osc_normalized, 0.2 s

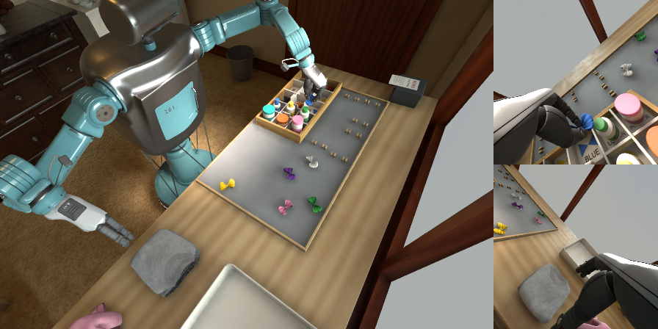R 417 -458 212, 0 0 -100, 99 17 0, 96, tips 15 -12 123, 21 106 124, 4 106 125. L 575 339 128, -7 -1 -100, -99 -7 7, 0, tips 16 -37 124, 17 -56 125, 7 -45 63. Base. Camera 850 -415 763, -39 45 -81, 81 58 -7

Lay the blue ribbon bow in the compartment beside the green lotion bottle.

[0.000, 0.000, 0.000, 0.000, 0.000, 0.000, -1.00, 0.000, 0.000, 0.000, 0.000, 0.000, 0.000, 0.000, 0.000, 0.000, -0.002, 0.200, -0.124, 0.009, 0.002, -0.077, 1.00, 0.000, 0.000, 0.000, 0.000, 0.000, 0.000, 0.000, 0.000, 0.000, 0.000, 0.000, 0.000]
